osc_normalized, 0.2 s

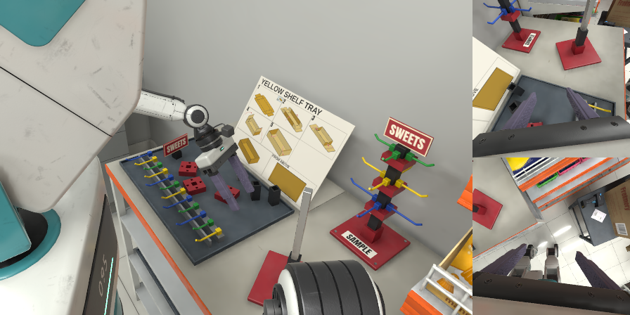R 334 -133 277, 0 0 -100, -17 -98 0, 128. L 406 468 98, 45 -36 -82, -61 -79 0, 78. Base. Camera 239 -263 763, 16 80 -58, 99 -17 4

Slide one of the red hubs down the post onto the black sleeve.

[0.000, 0.000, 0.000, 0.000, 0.000, 0.000, -1.00, -0.090, 0.347, -0.063, 0.001, 0.000, -0.033, -0.22, 0.000, 0.000, 0.000]
